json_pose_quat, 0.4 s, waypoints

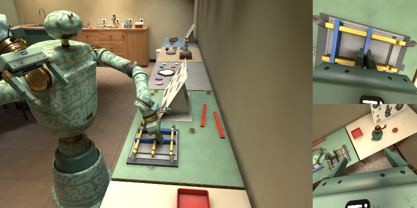R 396 -451 429, 67 -3 -74, -5 -100 -1, 110. L 601 -73 35, 35 7 -93, 22 -98 1, 9. Base. Camera 850 -872 652, -29 85 -45, 95 31 -2
{"right": {"position": [0.396, -0.451, 0.429], "rotation": [0.005, 0.933, -0.026, 0.359], "gripper": 0.110}, "left": {"position": [0.601, -0.073, 0.035], "rotation": [0.016, -0.977, -0.107, -0.181], "gripper": 0.009}, "base": [0.000, 0.000, 0.000]}

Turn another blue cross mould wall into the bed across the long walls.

{"right": {"position": [0.403, -0.443, 0.410], "rotation": [-0.005, 0.936, -0.051, 0.349]}, "left": {"position": [0.602, -0.072, 0.035], "rotation": [0.017, -0.977, -0.108, -0.182], "gripper": 0.000}}
